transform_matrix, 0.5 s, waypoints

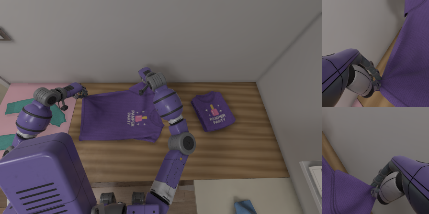R 739 -169 166, 24 0 -97, 85 48 21, 0, tips 15 47 121, 20 59 126, 4 57 125, -12 52 122. L 681 192 103, 17 0 -99, -83 54 -15, 0, tips 18 -47 121, 24 -58 125, 5 -54 124, -12 -52 122. Base. Camera 195 -225 903, 46 -3 -89, -2 -100 3
right matrix: -0.467 0.852 0.236 0.739 0.877 0.480 0.002 -0.169 -0.111 0.208 -0.972 0.166; gripper: 0.000; thumb: 0.015 0.047 0.121; index: 0.020 0.059 0.126; middle: 0.004 0.057 0.125; ring: -0.012 0.052 0.122
left matrix: -0.530 -0.830 0.171 0.681 -0.843 0.537 -0.004 0.192 -0.089 -0.146 -0.985 0.103; gripper: 0.000; thumb: 0.018 -0.047 0.121; index: 0.024 -0.058 0.125; middle: 0.005 -0.054 0.124; ring: -0.012 -0.052 0.122
base: 0.000 0.000 0.000

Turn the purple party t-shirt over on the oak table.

right matrix: -0.466 0.851 0.242 0.739 0.878 0.479 0.003 -0.169 -0.114 0.213 -0.970 0.168; thumb: 0.019 0.070 0.109; index: 0.020 0.038 0.117; middle: 0.005 0.048 0.121
left matrix: -0.523 -0.835 0.172 0.681 -0.848 0.530 -0.003 0.192 -0.089 -0.147 -0.985 0.103; thumb: 0.020 -0.069 0.109; index: 0.020 -0.040 0.117; middle: 0.005 -0.048 0.121
